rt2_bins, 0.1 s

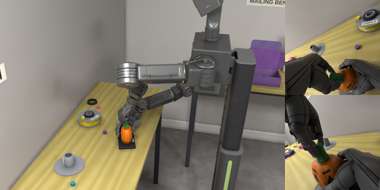R 430 93 55, -28 84 -47, 95 31 0, 70, tips 13 -2 105, 18 81 105, 3 81 105, -11 81 102, -23 81 90. L 428 94 125, -17 -6 -98, -83 -53 17, 8, tips 14 -26 104, 13 -54 105, 6 -38 53, -9 -36 47, -18 -35 42. Base. Camera 84 1429 1000, 17 -87 -46, -98 -20 2

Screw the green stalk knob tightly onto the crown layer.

0 128 128 128 128 128 128 61 128 129 128 128 127 128 128 127 128 128 127 128 128 127 129 128 128 128 128 129 115 255 128 123 125 129 133 125 128 128 128 128 128 128 128 128 128 128 128 128
